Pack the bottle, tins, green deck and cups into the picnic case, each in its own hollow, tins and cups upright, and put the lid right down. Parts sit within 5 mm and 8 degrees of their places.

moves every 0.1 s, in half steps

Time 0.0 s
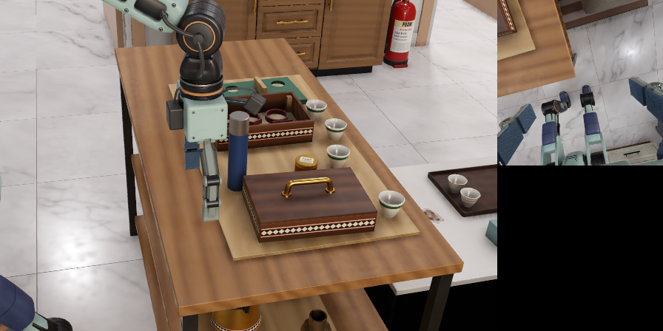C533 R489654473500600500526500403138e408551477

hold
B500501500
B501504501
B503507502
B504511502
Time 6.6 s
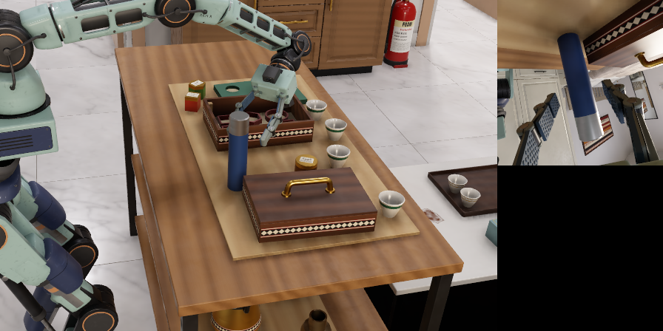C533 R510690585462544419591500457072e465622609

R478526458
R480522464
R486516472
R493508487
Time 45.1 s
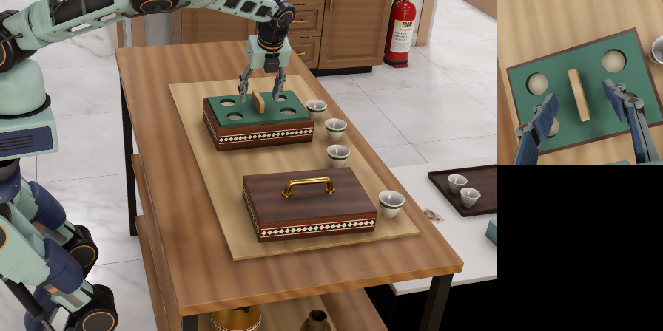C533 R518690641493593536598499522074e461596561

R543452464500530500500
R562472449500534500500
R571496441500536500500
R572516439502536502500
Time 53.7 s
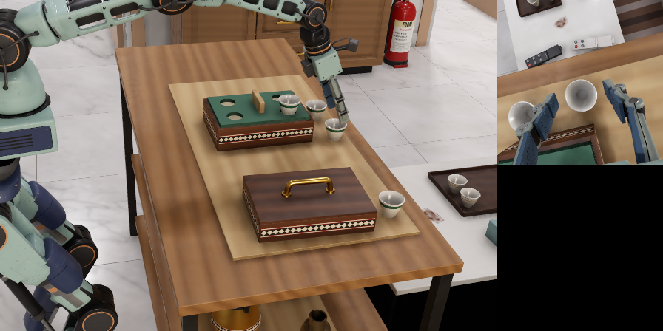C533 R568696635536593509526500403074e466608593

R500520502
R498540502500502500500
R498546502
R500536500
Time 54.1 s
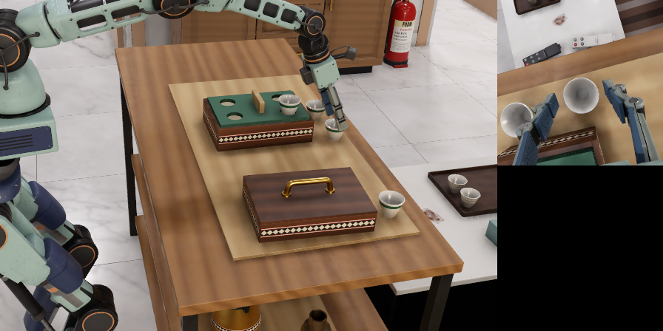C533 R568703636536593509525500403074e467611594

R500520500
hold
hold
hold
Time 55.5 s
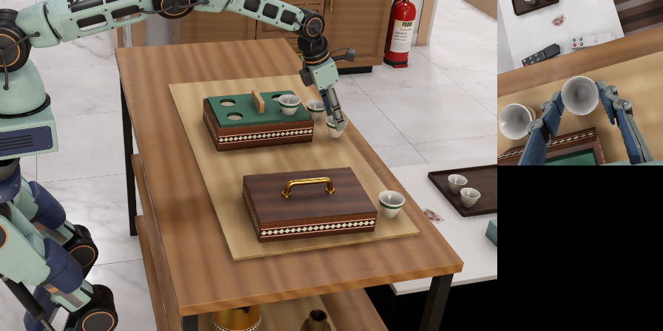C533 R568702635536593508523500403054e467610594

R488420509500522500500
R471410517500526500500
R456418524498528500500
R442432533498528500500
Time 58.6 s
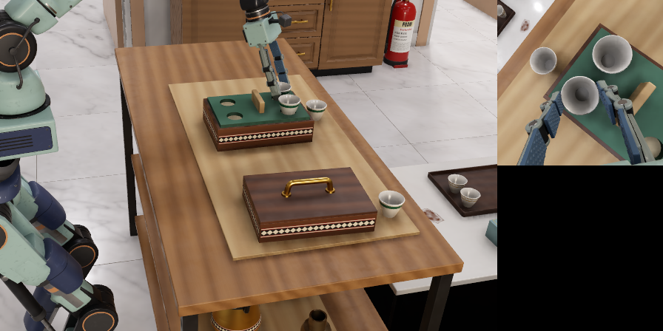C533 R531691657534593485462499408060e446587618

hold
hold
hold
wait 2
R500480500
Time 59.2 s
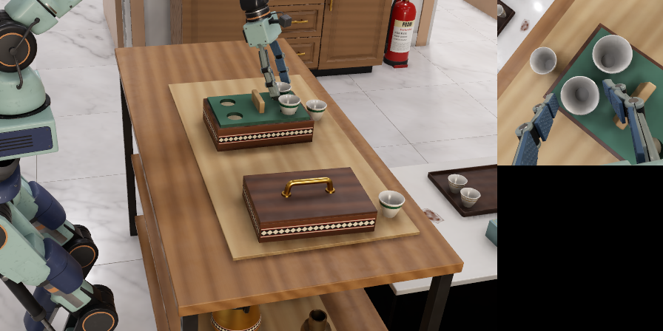C533 R531691657534593485462499408074e446587618

R502458500500498498500
R507442503499492496500
R515442505499486496500
R536466506499482496500
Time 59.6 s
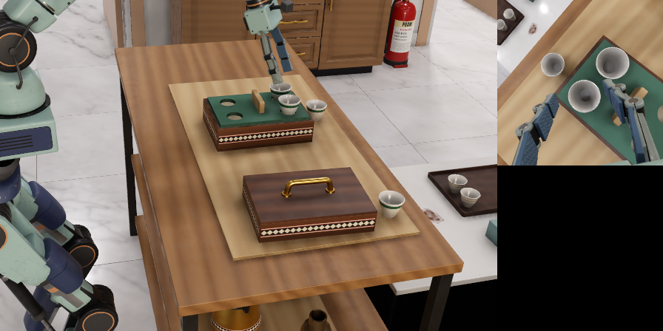C533 R533680658537592487467500406074e443582616

R555500508499480494500
R566536512498476492500
R571556515498472490500
R567564514500472490500
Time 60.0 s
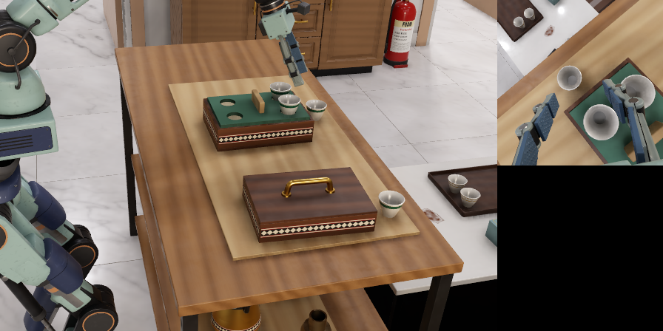C533 R546685660543590493484500401074e450591616

R562564513500474492500
R549550510501480494500
R532534507501488494500
R517516504501494496500
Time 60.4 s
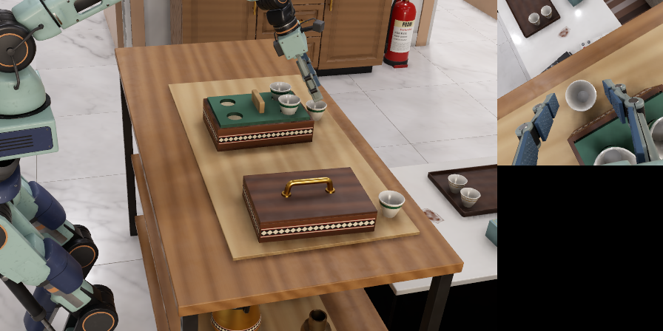C533 R557696662548588499499500400074e456602616

hold
R502500500
hold
R500504500
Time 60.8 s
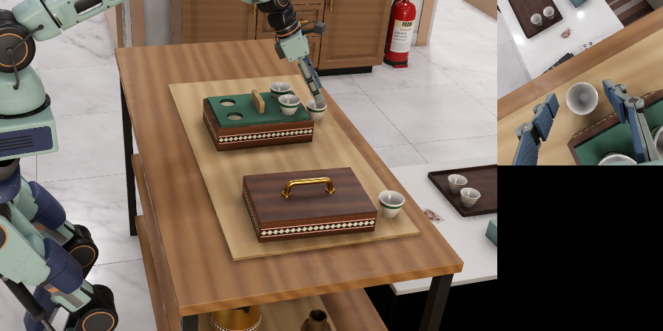C533 R558696662548588500500500400074e457603616

R498520500
R498540502
R498546502
R500538500
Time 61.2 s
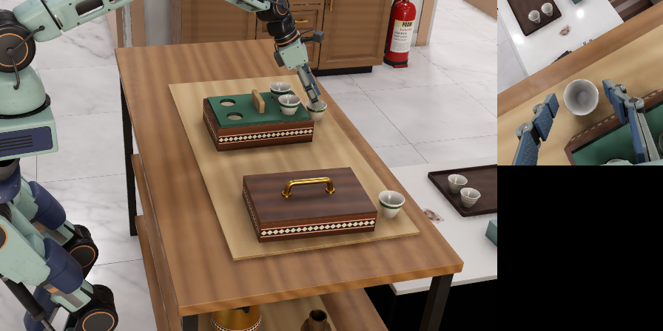C533 R557703663548588500499500400074e457606617

R500520500
R500508500
hold
hold
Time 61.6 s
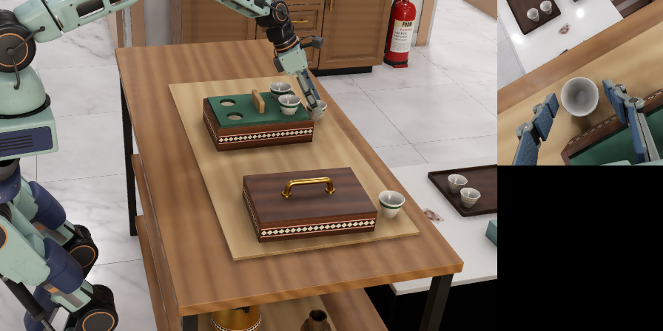C533 R557706663548588500499500400074e458608618

R500498500500500500476
hold
hold
hold
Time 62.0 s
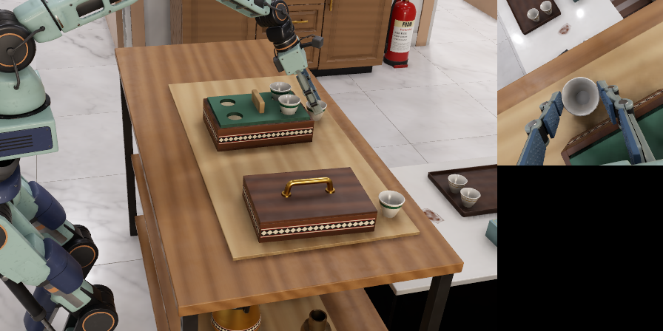C533 R557706663548588500499500400056e458608618

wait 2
R500498500500500500493
R500484500e502492491
R500462500
R500434500500504500500
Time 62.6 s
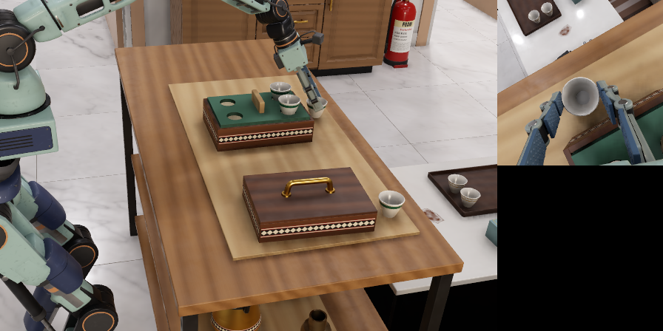C533 R557702663548587500500500400056e458606617

R498414498500508500500
R489404498500508500500
R476404493500508500500
R452420488498508500500
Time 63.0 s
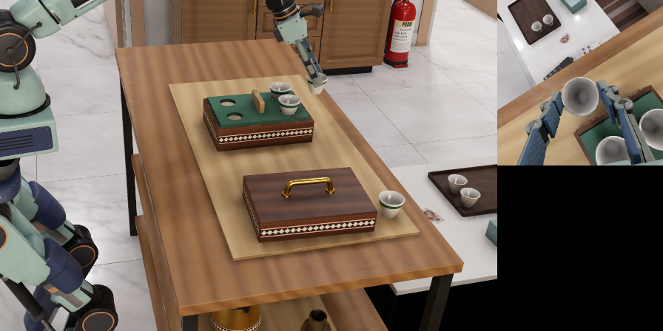C533 R555683662549587497494501400056e453594615

R431436483498510500500
R416462480500510502500
R405482478500508502500
R402498475498508502500e442436488
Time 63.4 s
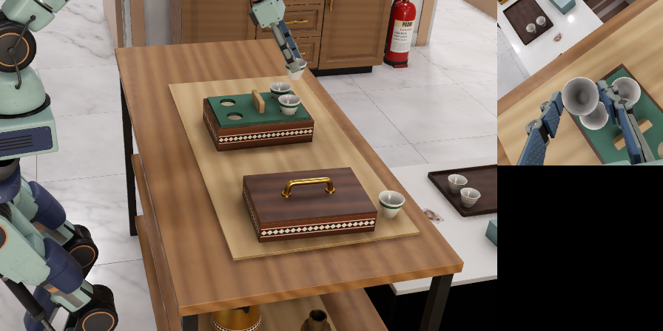C533 R537673657549587495488501401056e440576613

R401504477498510502500e443446490
R401508477498510502500e441454495
R401510477498508500500e441458495
R403516477498508500500
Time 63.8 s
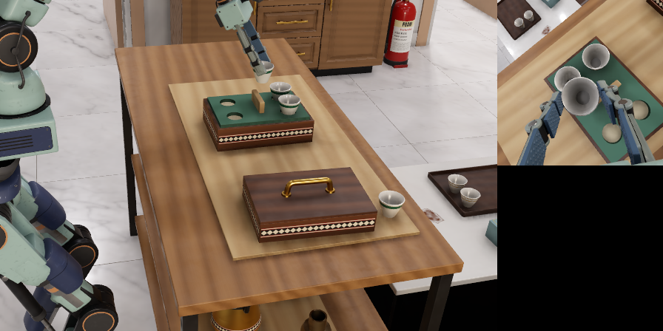C533 R516674652548587491481500402056e426565611

R407522478500510502500
R418536481500510502500
R435546484498508502500
R465542491
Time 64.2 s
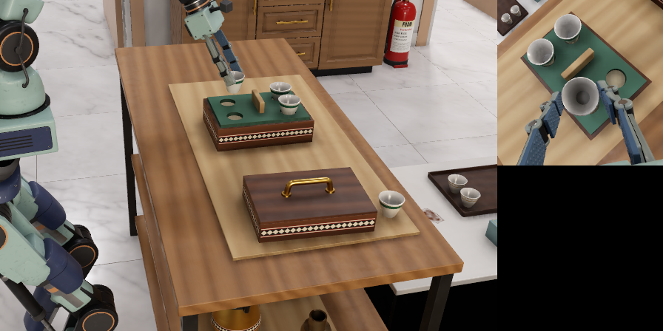C533 R498681648547587488475501403056e418561612

R485532495
R496516501
hold
hold
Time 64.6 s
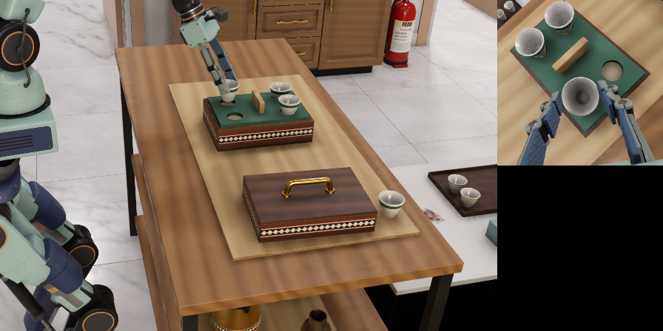C533 R496686647547588488474500403056e419562614

hold
R500506500500502500500
R500512500
R500516500
R500518500
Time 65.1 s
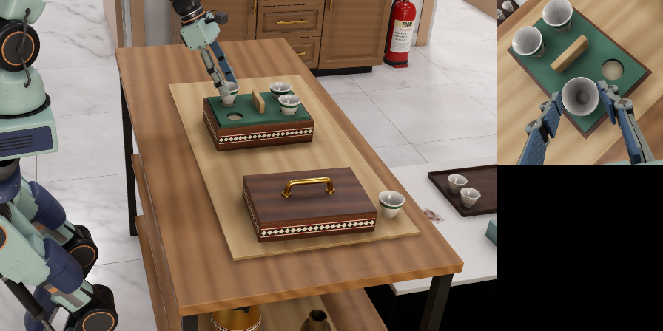C533 R496688647546588487474500404056e419563616

R500516500
R500512502
R500508500
hold
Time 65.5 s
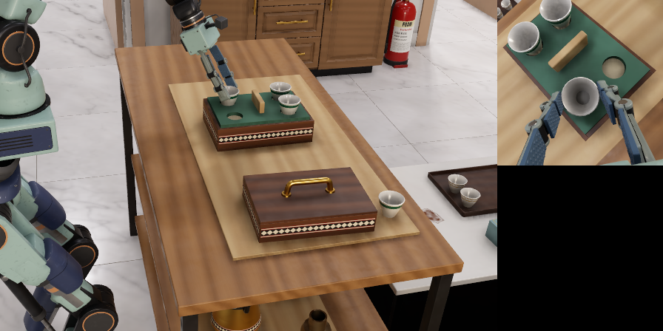C533 R496691648547588487474500404056e420564617

hold
R500502500500500500518
hold
hold
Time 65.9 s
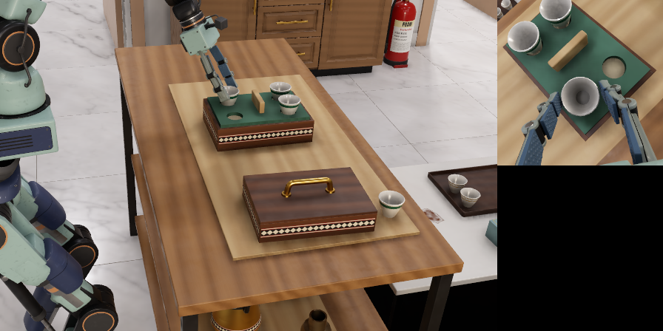C533 R496691648547588487474500404069e420564618

hold
hold
hold
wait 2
R500478500
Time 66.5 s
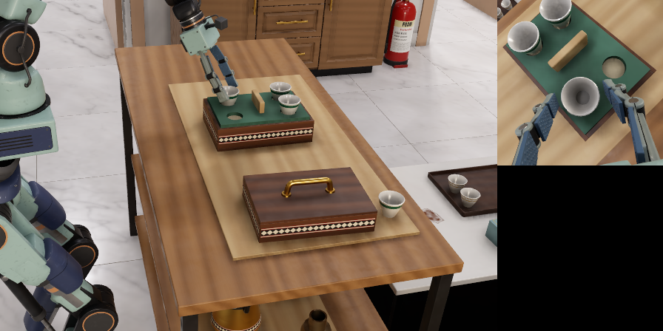C533 R496691647547588487474500404074e420564618

R502456498
R513442485
R528442471500498498500
R550460450
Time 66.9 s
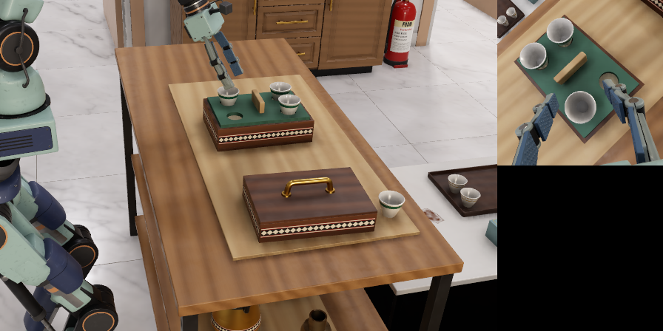C533 R500679643548587488475500403074e417560611

R563484435500496498500
R574504426499496496500
R571512425
R573514424499498496500
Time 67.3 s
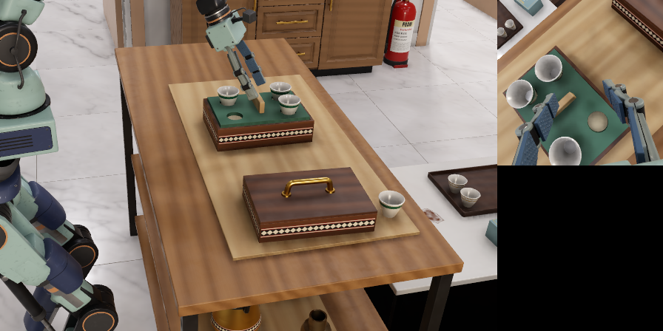C533 R516679627549586488476500403074e423561605

R572516427
R572518427499496496500
R573518424e547522463
R571516425499496496500e548522459
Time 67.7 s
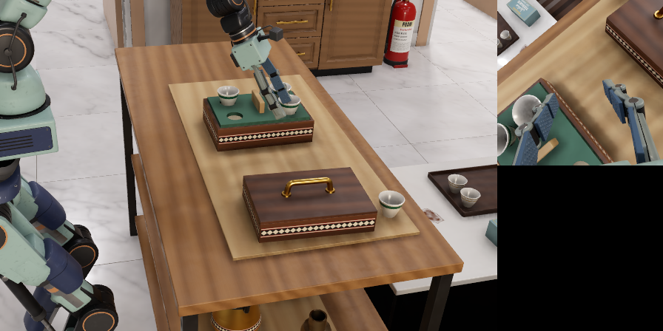C533 R532683611551585489479500402074e433565599

R570516427
R570516427499498496500
R572516427499496496500
R571516425
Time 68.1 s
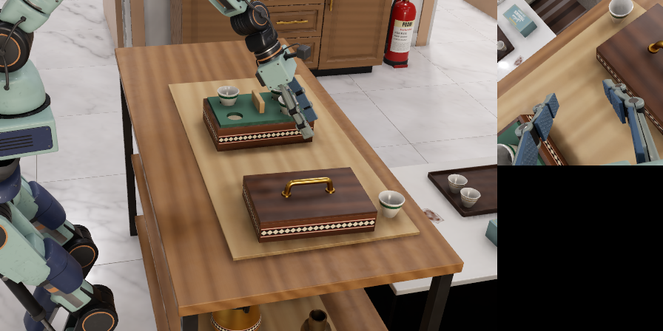C533 R548687595553584489481499402074e444571589

R571516425501498496500
R573516424501498496500
R572516427499496496500
R572516427499496496500
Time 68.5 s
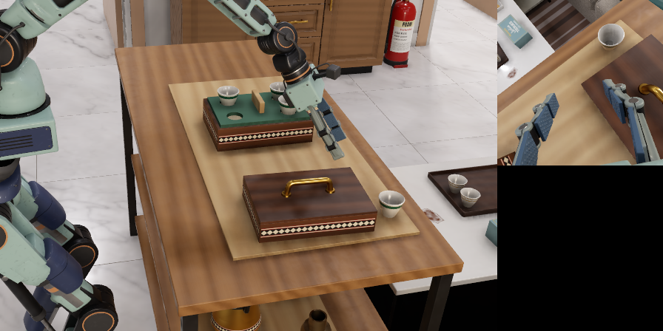C533 R564690579555583490483500401074e453581576

R572518427499496496500
R572516427
R570516427501498496500
R570516429501496494500
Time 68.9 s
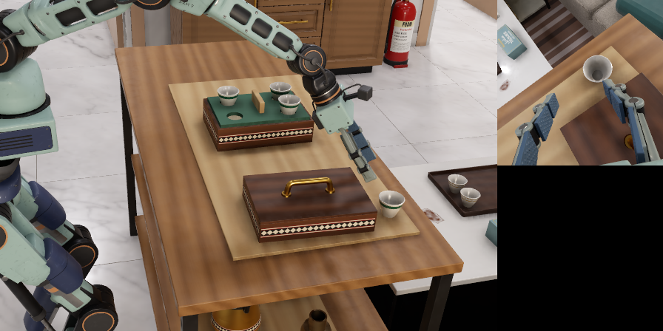C533 R579694563556582492485500401074e461595563

R567516432
R553512445499498496500
R535508464
R519502484
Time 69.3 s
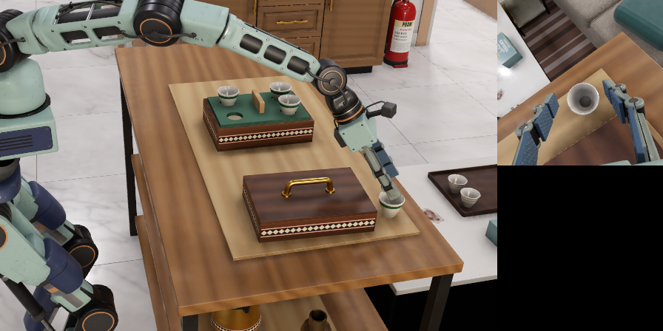C533 R589696552558581493487500401074e465611556

hold
hold
hold
R500522502498500500500
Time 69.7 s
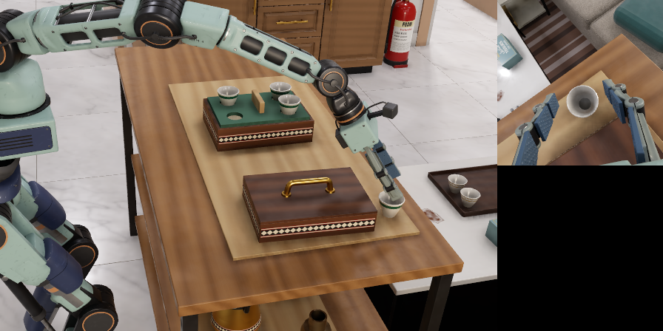C533 R590696552558581492487500401074e466612556

R499542504
R499550504
R500536502
R500520500
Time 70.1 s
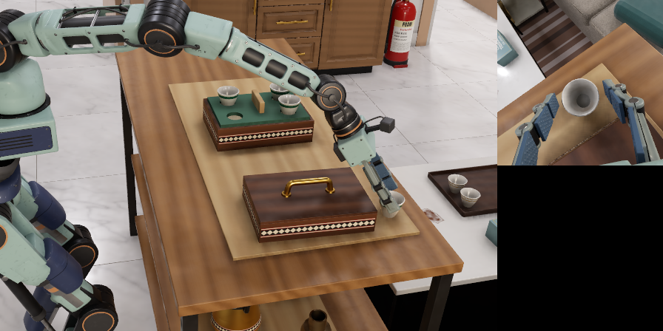C533 R590706553558581492487499401074e467617557

hold
hold
R500500500
R500502500500500500476
hold
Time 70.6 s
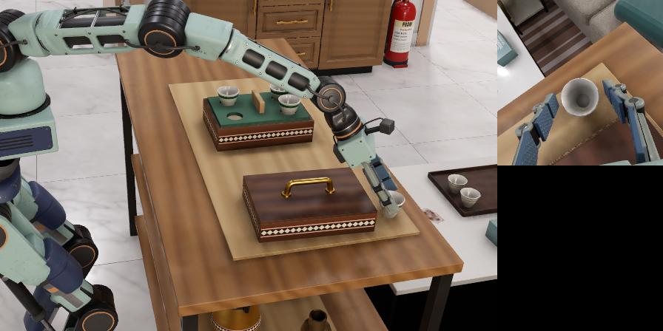C533 R590706553558581492487499401074e467617557

hold
hold
hold
hold
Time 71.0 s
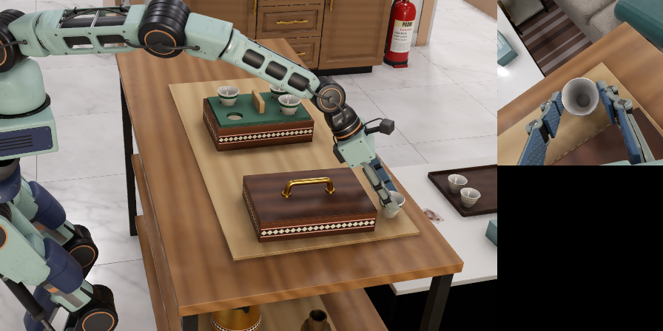C533 R590706553558581492487499401055e467617557

R500496500500500500494e501502494
R500480502
R497462503500502500500
R485438514500506500500
